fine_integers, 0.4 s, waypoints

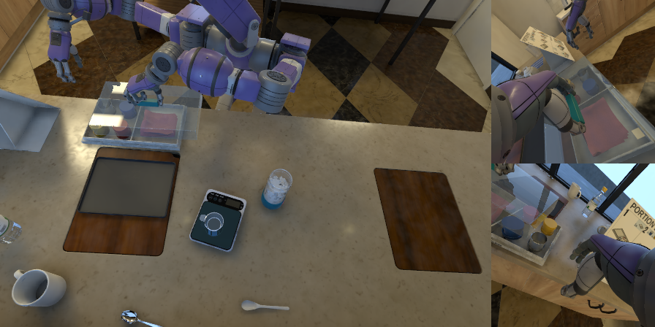R 367 -537 963, 0 0 -100, 98 18 0, 62, tips 15 8 125, 24 85 126, 6 85 125, -10 40 66. L 421 -220 995, -1 1 -100, -26 96 1, 65, tips 15 -6 124, 23 -86 126, 6 -87 125, -10 -43 56. Base. Camera 944 216 1697, -50 -7 -86, -29 95 9
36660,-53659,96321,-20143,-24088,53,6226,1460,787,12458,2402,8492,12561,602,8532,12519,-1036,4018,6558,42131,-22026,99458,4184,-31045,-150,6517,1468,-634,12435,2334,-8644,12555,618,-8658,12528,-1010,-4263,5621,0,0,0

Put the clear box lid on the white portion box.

36643,-53652,96346,-20140,-24090,28,6225,1467,790,12459,2399,8513,12560,598,8552,12522,-1037,3985,6532,43294,-28384,98469,4198,-31145,-38,4986,1558,-2022,12368,2287,-8001,12549,669,-7963,12431,-1005,-4182,5668,-2,0,0
